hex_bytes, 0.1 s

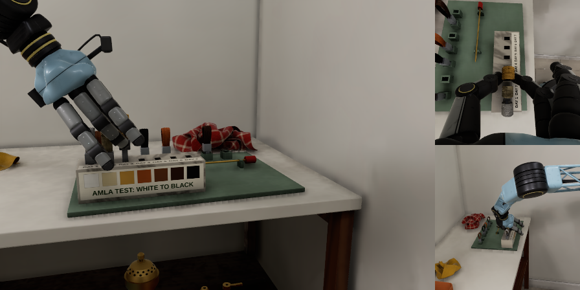R -179 128 648, 59 79 15, 25 -1 -97, 12, tips 0 -19 176, 30 95 176, 0 16 178, -30 96 176. Camera 246, 0 22 98, 100 0 0

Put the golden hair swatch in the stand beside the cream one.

7E57FA813800800800FFB800800800800800800800800800800800800
